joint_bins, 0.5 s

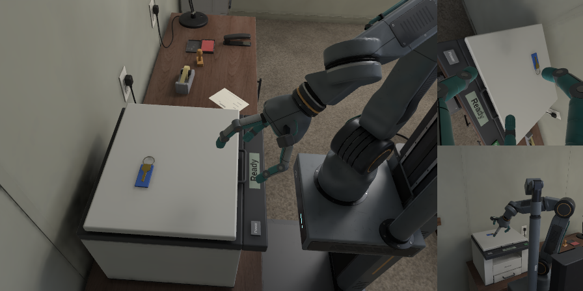R joints -37 -21 125 -36 48 84, 381 162 458, 62 14 -77, 58 -74 33, 104, tips 0 -61 147, 51 30 147, -51 30 147. Torso joints 530. Camera 420 573 960, 2 -64 -76, -100 -6 2

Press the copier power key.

91 178 90 109 194 64 192 128 128 128 128 128 128 128 128 128 128
